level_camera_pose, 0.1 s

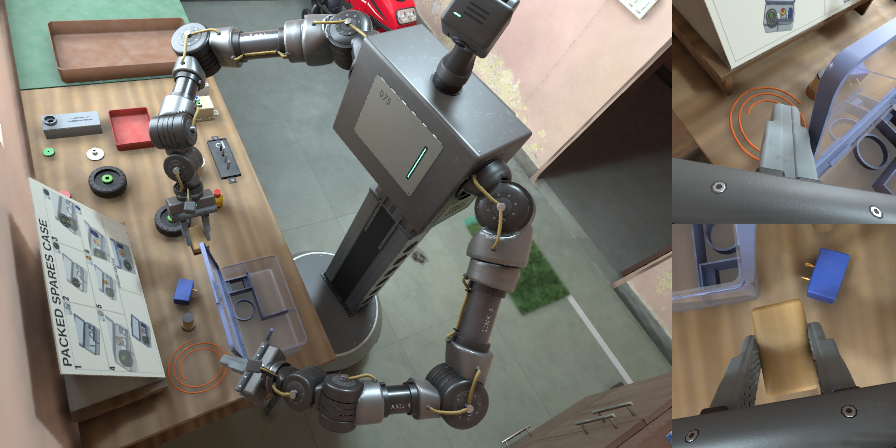R -98 1030 588, 23 87 -44, -89 0 -45, 39. L 18 997 271, -74 57 35, 42 0 91, 0. Base. Camera 1169, 21 81 55, 97 -26 0
R475757397523587456411500455039 L504749318426557535542500591000 B500500500

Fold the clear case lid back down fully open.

R471755404510587451402500480029 L503750317426558535542500591000
